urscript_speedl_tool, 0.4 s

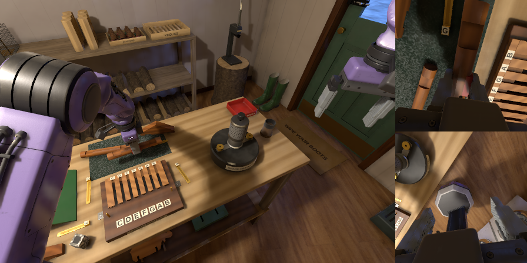R 341 280 319, 0 100 0, 95 0 -32, 94. L -247 569 450, 0 100 0, 42 0 -91, 28. Base. Camera 1488, 0 73 69, 100 0 0

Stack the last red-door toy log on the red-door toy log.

speedl(in_tool([0.000, 0.000, 0.000, 0.00, 0.00, 0.00]), a=5) # right
rq_move(0) # right
speedl(in_tool([-0.204, 0.069, -0.056, 0.00, 0.00, 0.00]), a=5) # left
rq_move(204) # left
set_base([0.000, 0.000, 0.000])
